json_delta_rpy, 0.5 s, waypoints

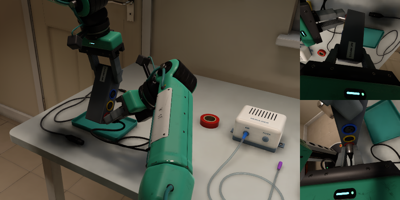R 438 278 124, -67 37 -65, 68 66 -33, 18. L 435 347 213, 19 11 -98, -73 68 -6, 55. Camera 398 -405 537, 17 87 -46, 98 -18 3

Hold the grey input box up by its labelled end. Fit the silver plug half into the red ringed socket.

{"right": {"position": {"x": -6.4, "y": 5.2, "z": -0.4}, "rotation": {"roll": 0.3, "pitch": 0.2, "yaw": -0.2}, "grip": 0.00}, "left": {"position": {"x": 2.7, "y": -2.3, "z": 0.8}, "rotation": {"roll": -3.4, "pitch": -3.2, "yaw": 2.3}, "grip": 0.42}}
